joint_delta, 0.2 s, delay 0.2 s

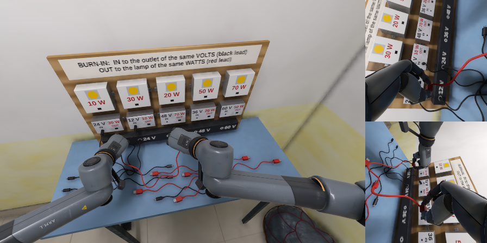R joints 37 50 -71 129 -6 -51 24, 490 22 251, 66 -3 -75, 30 93 22, 2, tips 13 33 122, 25 59 125, 6 45 63, -14 43 57. L joints -5 62 -38 125 -24 -54 42, 502 281 179, 44 48 -76, -87 44 -22, 2, tips 13 -32 123, 24 -58 125, 6 -45 63, -14 -43 56. Torso joints 819. Base. Camera 131 3 726, 70 2 -72, 3 -100 0

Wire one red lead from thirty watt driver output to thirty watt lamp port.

R665421473404684607404498t507522492i498477489m500500500r500500500 L495596549448550739487498t509476491i498524488m500500500r500500500 B500500500
